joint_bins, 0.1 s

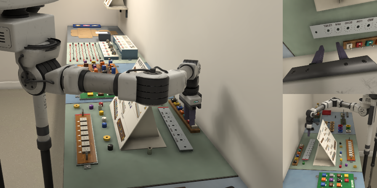R joints 7 93 -96 94 -91 81 -126, 679 353 106, 8 5 -100, -54 84 0, 40. Torso joints 670. Base. Camera 782 -759 670, -25 89 -39, 96 29 4

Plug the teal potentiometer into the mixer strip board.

114 128 128 118 128 128 134 93 128 128 128 128
